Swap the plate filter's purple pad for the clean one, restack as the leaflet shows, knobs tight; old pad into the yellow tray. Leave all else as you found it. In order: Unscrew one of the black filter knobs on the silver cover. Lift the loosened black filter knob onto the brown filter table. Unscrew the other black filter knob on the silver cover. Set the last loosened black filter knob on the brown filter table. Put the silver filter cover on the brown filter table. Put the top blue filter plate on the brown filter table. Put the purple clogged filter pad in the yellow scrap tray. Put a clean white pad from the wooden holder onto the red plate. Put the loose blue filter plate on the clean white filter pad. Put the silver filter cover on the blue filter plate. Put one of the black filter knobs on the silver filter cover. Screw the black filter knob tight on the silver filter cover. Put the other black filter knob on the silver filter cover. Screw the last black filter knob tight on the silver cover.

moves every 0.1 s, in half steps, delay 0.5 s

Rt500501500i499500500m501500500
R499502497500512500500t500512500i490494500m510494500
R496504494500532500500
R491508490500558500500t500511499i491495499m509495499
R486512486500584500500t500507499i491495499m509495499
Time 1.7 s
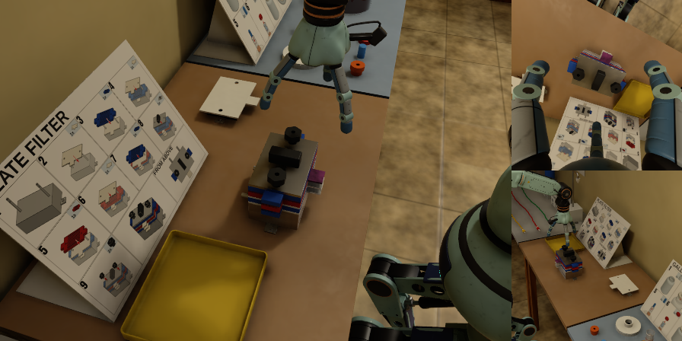C546 R524616403500600499459500409142t500418647i571541647m429541647e603526382

R485514484500598500500t500506500i490495500m510495500
R485514484499602502500t500505500i490494500m510494500
R485514484499606502500t500506500i489494500m511494500
R485516484500608500500t500507500i490494500m510494500
R485516482500606500500t500508500i490494500m510494500
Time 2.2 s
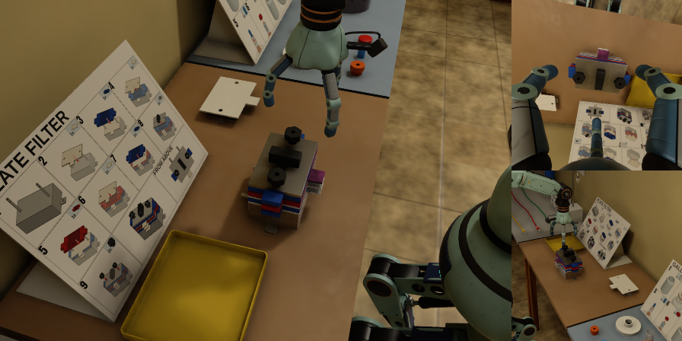C546 R523618402500600500431500428122t500431647i560534647m440535647e602526382

R485514482499606502500t500508500i490494500m510494500
R485514482499608502500t500508500i490494500m510494500
R485516484499608502500t500509500i490494500m510494500
R485516484500608500500t500509500i491495500m509495500
R485514484500606500500t500512500i496497500m504497500
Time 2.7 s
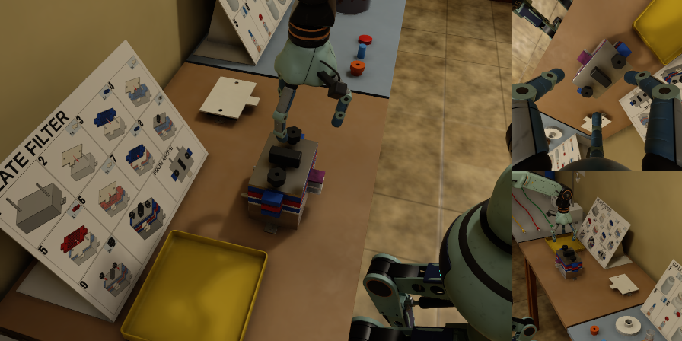C546 R518622397501600500402501519092t500441646i545526647m455526647e598527383

R485514484499606502500t500512500i497498500m503498500
R485514484499608502500t500508500i499500500m501500500
R485514484499604502500t500509498i485491495m515491495
R485514484499600502500t500504500i499500500m501500500
R488510485499580502500t500513497i485491495m515491495
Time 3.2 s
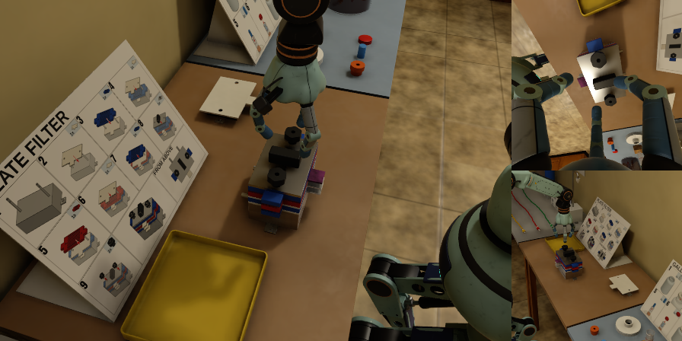C546 R514626392501600500465500594062t500454647i531518647m469518647e593528384

R493508491500556500500t500500501i506504502m494504502
R496504494500534500500
R499502497
hold
hold
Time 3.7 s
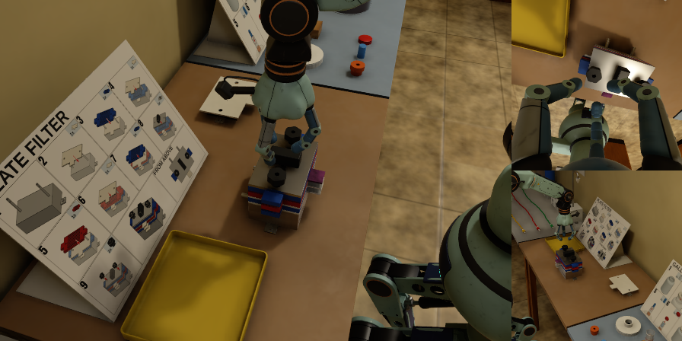C546 R510630388500600500557500582042t500467646i523513645m477513645e588529384

R500502500
R500514500
R499530502
R499540502
R500542500
R500540500
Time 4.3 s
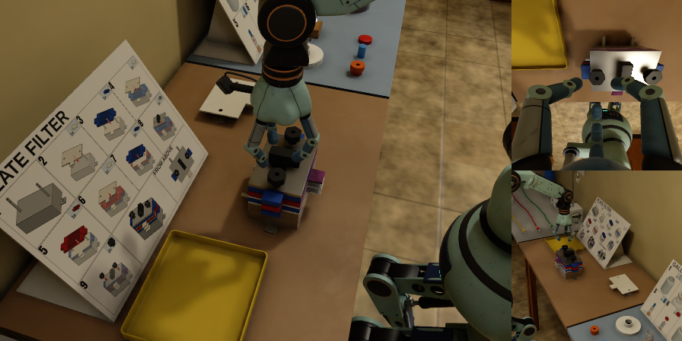C546 R509631387500600500573500568049t500467646i528516646m472516646e587530384

R500534500
R502528501
R500524500t500505500i496497500m504497500
hold
R500504500t500505500
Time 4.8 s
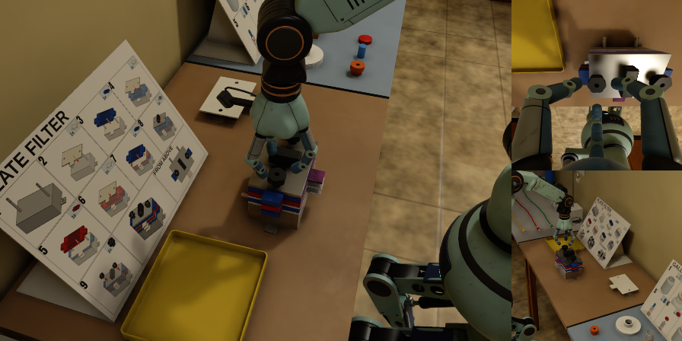C546 R509639387500600500573500568049t500467647i528517646m472517646e583531384

Rt500505500i496498500m504498500
Rt500505500i496498500m504498500
Rt500505500i496498500m504498500
Rt500505500i496498500m504498500
Rt500499500i496498500m499500500
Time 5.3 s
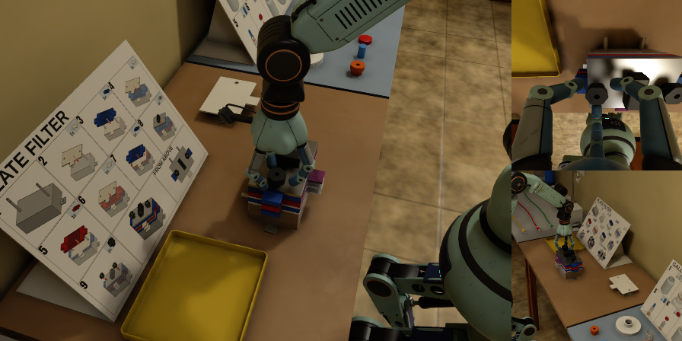C546 R509646387500600500573500568043t500471647i526515646m474515646e580532385

Rt500501500i499500500m501499500
Rt500511495i488493494m513492494
Rt500519492i480488489m523487488
Rt500517492m521488489
R500498500500498500500t500518491i479488488m523487487
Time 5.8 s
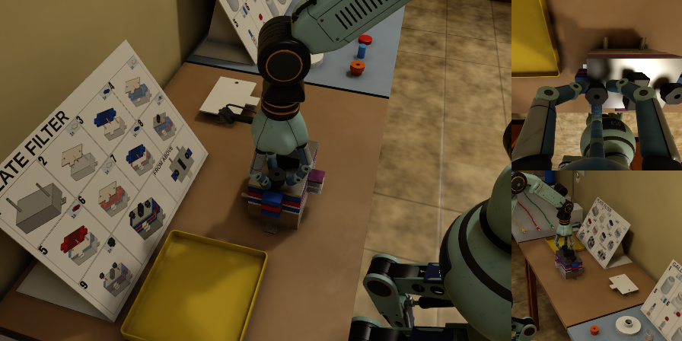C546 R509646387500600500573500568032t500477647i521512647m478513647e580532385

R500498500500490500500
R500498500500478500500
R500498500500464500500t500517492m523486487
R500498500500450500500
R502498501500438500500
R502498501500426500500
R502498501500408500500t500519491i478488487m524486486
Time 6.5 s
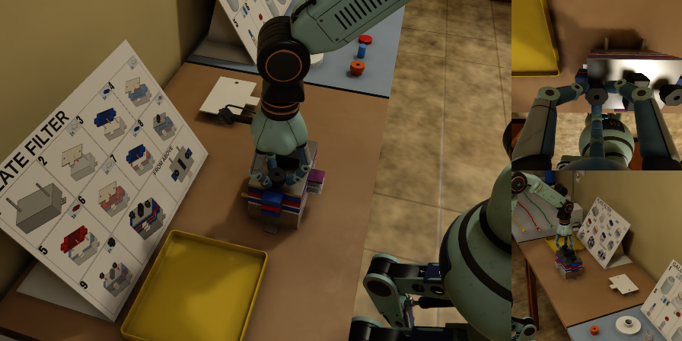C546 R509646387500600500571500570029t500479646i519510646m479512646e580532385

R502498501500396500500t500521489i475487484m527484483
R502498501500390500500t500524488i472485482m530483481
R499498502500390500500t500525487i471485481m531482479
R499498502500390500500
R501498503500390500500
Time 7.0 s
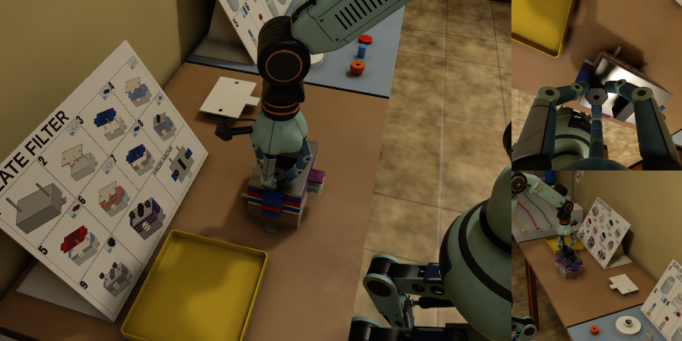C546 R509646387500600500527500596029t500478646i519510646m479512646e580532385

R499498504502390501500
R499498504502388501500
R499498504500390500500
R497498503500392500500
R497498503502390501500
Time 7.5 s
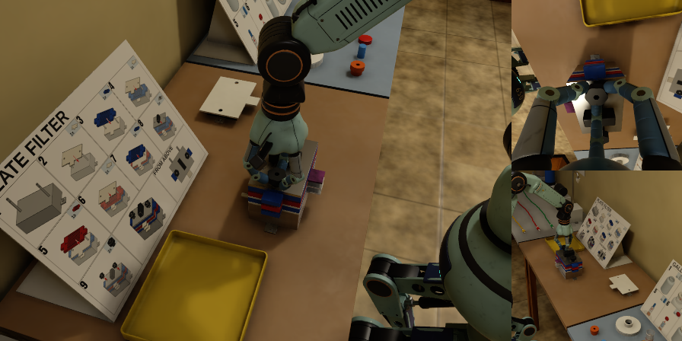C546 R509646387500600499431500573028t500479646i518510646m479512646e580532385

R497498503502388501500
R497498503502390501500
R495498502500390500500
R496498501500390500500
R496498501500390500500
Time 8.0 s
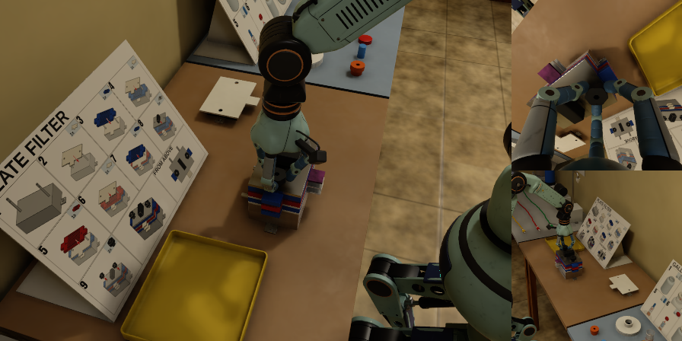C546 R510646387500600499403500477028t500478646i519510646m480512646e580532385

R496498501502390501500
R496498501502390501500i471487481m530481479
R496498499500390500500
R496498499500388500500
R496498499500390500500
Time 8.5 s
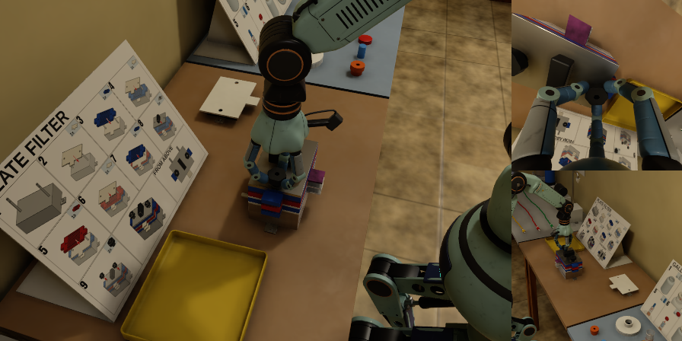C546 R510646387500600500472500404028t500479646i519510646m480512646e580532385

R497498497500398500500
R499498497499436502500
R499498497499478502500
hold
hold
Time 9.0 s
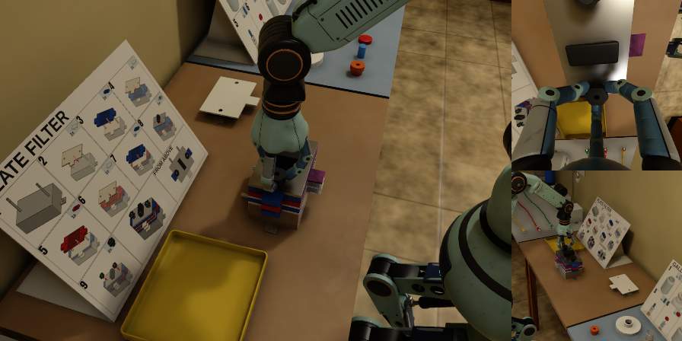C546 R510646387500600500570500429028t500479646i518510646m479512646e580532385

R500500500500500500500
hold
hold
hold
R499498497500504500500t500515493i481491490m520488489
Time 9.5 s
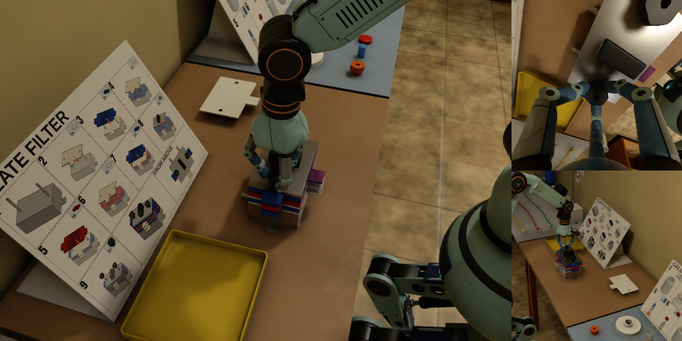C546 R509646387500600500596500471028t500479646i518510646m479511646e580532385

R499498497500510500500t500503499i496498499m504498499
R499498497500524500500t500498500i501501500m498501500
R499498497500544500500t500496500i502502500m496501500
R501500498500574500500t500496500i502502500m496501500
R501500498500602500500t500497500i501502499
R500500500500614500500m499500500
R500500500499616502500
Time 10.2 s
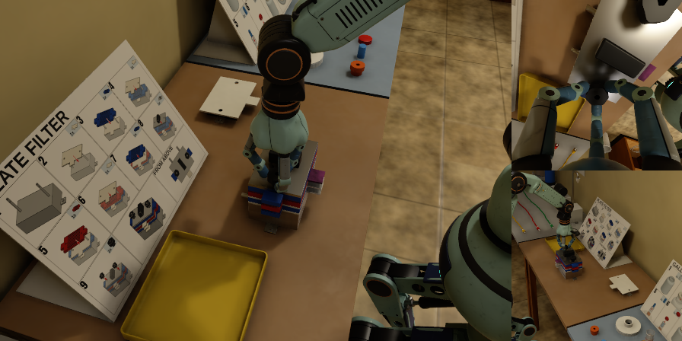C546 R509646387500600500594500465030t500478646i520511646m479512647e580532385

R500500500499616502500t500498500i501501500m500501500
R500500500500618500500
R500500500498618499500i502501501
R500500500498618499500t500499500
R499500502500618500500
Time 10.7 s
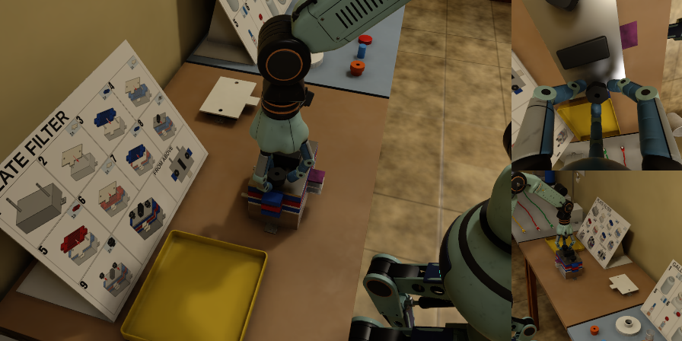C546 R509646387500600500536500407038t500474646i523513646m475513646e580532385

R500500500500616500500
R500500500499616502500
R500500500499616502500
R500500500498616499500
R500500500498618499500
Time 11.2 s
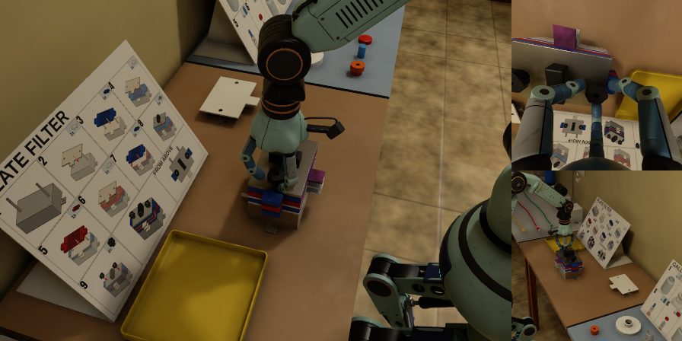C546 R509646387500600500432500427041t500472646i524514646m475514647e580532385

R500500500500618500500
R500500500500616500500
R500500500499616502500
R500500500499616502500
R500500500500618500500
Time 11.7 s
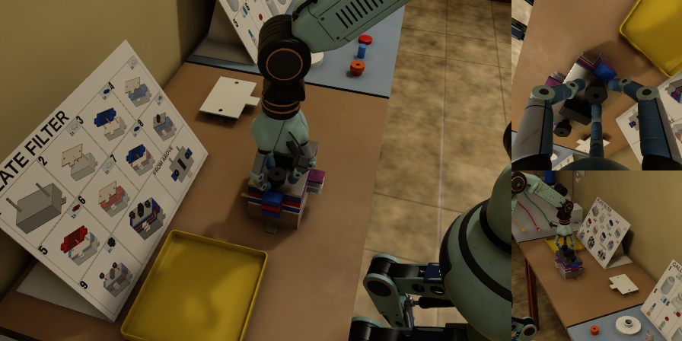C546 R509646387500600500405500530041t500472646i525514647m475514647e580532385

R500500500500618500500
R500500500500618500500
R500500500500610500500t500504500i496498500m504498500
R500500500499584502500
R500500500499552502500t500504500i496497500m504498500
